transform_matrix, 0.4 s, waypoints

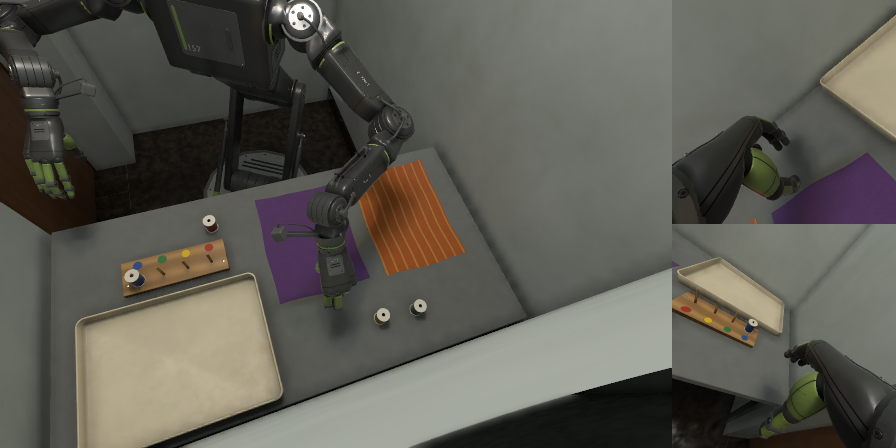R 456 -232 954, 14 5 -99, 94 31 15, 96, tips 15 -12 123, 21 106 124, 4 106 125, -13 107 122, -28 104 102. L 574 410 898, -1 0 -100, -89 -45 0, 47, tips 15 -16 125, 23 -78 125, 6 -78 125, -10 -40 66, -21 -39 59. Base. Camera 815 408 1703, -46 -1 -89, -20 98 9
right matrix: -0.311 0.940 0.139 0.456 0.950 0.308 0.048 -0.232 0.002 0.147 -0.989 0.954; gripper: 0.096; thumb: 0.015 -0.012 0.123; index: 0.021 0.106 0.124; middle: 0.004 0.106 0.125; ring: -0.013 0.107 0.122; little: -0.028 0.104 0.102
left matrix: 0.452 -0.892 -0.007 0.574 -0.892 -0.452 0.003 0.410 -0.006 0.004 -1.000 0.898; gripper: 0.047; thumb: 0.015 -0.016 0.125; index: 0.023 -0.078 0.125; middle: 0.006 -0.078 0.125; ring: -0.010 -0.040 0.066; little: -0.021 -0.039 0.059
base: 0.000 0.000 0.000

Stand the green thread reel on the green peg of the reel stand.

right matrix: -0.311 0.940 0.139 0.456 0.950 0.307 0.049 -0.231 0.003 0.147 -0.989 0.954
left matrix: 0.614 -0.789 -0.003 0.556 -0.789 -0.614 0.000 0.552 -0.002 0.002 -1.000 0.896
